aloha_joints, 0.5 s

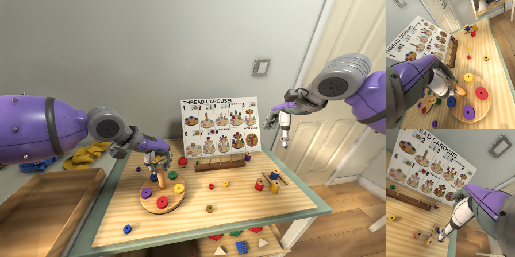R joints 128 74 -76 110 -108 82 -135, 535 -345 231, 0 0 -100, 99 -17 0, 96, tips 15 -12 123, 21 106 124, 4 106 125, -13 107 122. L joints 140 41 -110 104 101 -42 -1, 532 49 134, 0 1 -100, -49 87 1, 19, tips 15 -29 124, 23 -61 125, 5 -63 126, -10 -43 56. Torso joints 333. Base. Head -8 29. Camera 202 -14 460, 87 -13 -48, -15 -99 0
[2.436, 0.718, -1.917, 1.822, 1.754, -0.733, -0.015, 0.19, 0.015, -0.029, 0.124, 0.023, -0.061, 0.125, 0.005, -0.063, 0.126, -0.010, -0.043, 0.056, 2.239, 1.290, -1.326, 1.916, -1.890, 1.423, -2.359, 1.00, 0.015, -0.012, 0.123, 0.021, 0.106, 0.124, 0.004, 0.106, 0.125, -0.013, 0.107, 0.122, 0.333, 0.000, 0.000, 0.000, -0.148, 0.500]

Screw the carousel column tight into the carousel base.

[2.155, 0.512, -1.561, 1.296, 2.192, -1.395, -1.288, 0.04, 0.015, -0.050, 0.117, 0.022, -0.050, 0.121, 0.006, -0.054, 0.122, -0.010, -0.042, 0.056, 2.235, 1.289, -1.328, 1.916, -1.892, 1.420, -2.358, 1.00, 0.015, -0.012, 0.123, 0.021, 0.106, 0.124, 0.004, 0.106, 0.125, -0.013, 0.107, 0.122, 0.334, 0.000, 0.000, 0.000, -0.148, 0.500]
